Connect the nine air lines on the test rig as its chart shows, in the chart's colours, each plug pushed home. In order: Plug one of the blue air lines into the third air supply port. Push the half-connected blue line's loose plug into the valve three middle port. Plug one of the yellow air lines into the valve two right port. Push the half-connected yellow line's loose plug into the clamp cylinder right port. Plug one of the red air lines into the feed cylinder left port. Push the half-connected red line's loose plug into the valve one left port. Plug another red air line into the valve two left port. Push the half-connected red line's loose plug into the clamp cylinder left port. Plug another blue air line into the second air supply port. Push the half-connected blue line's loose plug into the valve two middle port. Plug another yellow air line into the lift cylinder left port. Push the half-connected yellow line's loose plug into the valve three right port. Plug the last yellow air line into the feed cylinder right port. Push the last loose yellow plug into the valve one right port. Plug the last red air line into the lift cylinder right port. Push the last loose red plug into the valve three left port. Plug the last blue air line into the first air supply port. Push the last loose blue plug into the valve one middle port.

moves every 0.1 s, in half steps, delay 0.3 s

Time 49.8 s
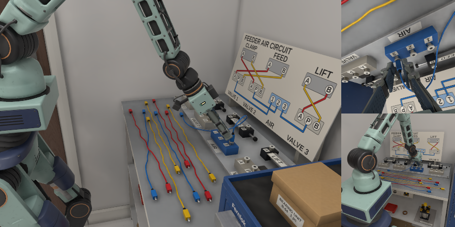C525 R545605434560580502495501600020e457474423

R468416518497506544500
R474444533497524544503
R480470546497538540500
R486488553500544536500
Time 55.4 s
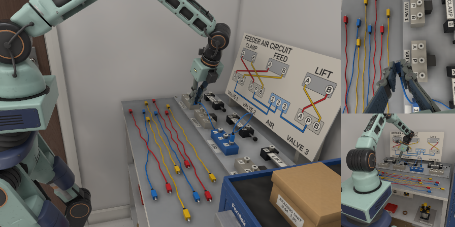C525 R525596479482593532586499551012e461487455

R551482375466466466500e475474505
R551490375472466466500e483476494
R553496373476466467500
R553502373478468467500
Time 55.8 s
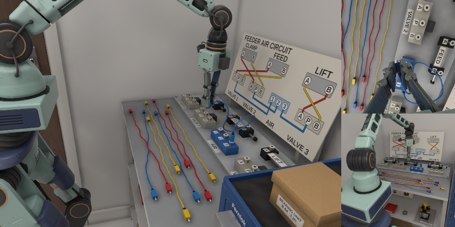C525 R536588455500600501570499572012e456481457

R551508375480470465500
R548512383484468464500
R541522396486466466500
R532532415490468469500
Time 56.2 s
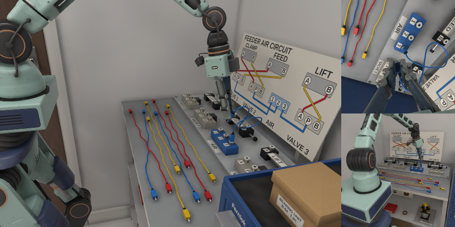C525 R547587428526595486549499587012e454476452

R524536438493472475500
R515534458494476479500
R508520481498486486500
hold
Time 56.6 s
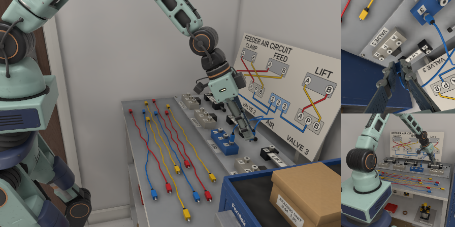C525 R556592406552584485527500596012e457474432

R500500500
hold
hold
hold
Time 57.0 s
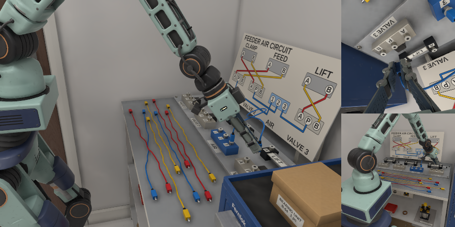C525 R558597400562578490516500599012e458475415

hold
hold
hold
hold
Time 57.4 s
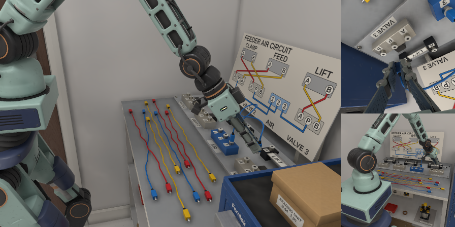C525 R558597400562578490516500599012e458475415

hold
hold
R500516500
R500534500
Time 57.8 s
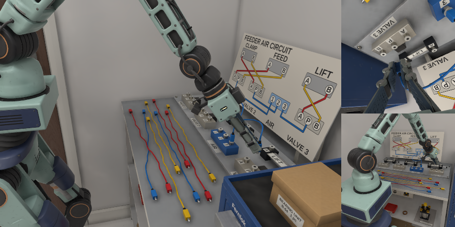C525 R558597400562578490516500599012e458475415

R500542500
R500538498
R498530500
R500524500
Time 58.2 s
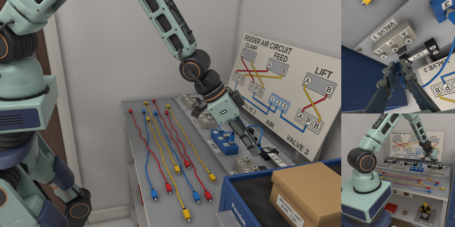C525 R558600400562578490516500599012e460478414

R500522500
R500524500
R500530500
R500538500
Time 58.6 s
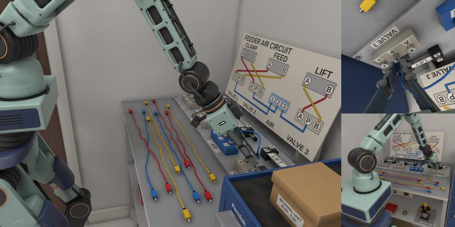C525 R558608400562578490516500599012e463482412

R500536500
R500524500
R500512500
R500500500
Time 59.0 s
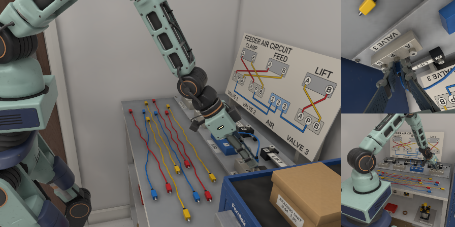C525 R558610400563577490516500599012e464485411

R500496500
hold
hold
R498498500500500500510
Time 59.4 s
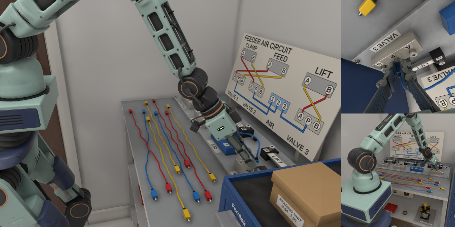C525 R558610400562578490516500599012e464484412

R498498500500500500508
R500498500
hold
R500500500
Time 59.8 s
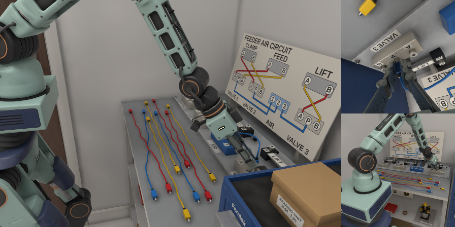C525 R558610400562578490516500599014e464484412

hold
hold
R481476504500498502500
R461448505501496506500
R447418508503494512500
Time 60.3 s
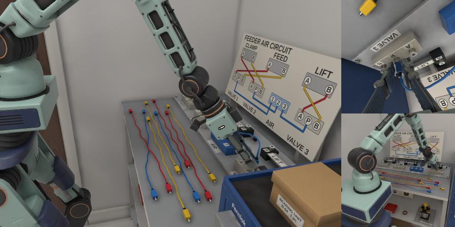C525 R558610400562578490516500599020e464484412

R443402507502490518500
R447392508501482526500
R453398508502474534500e442450515
R467426508499464538500
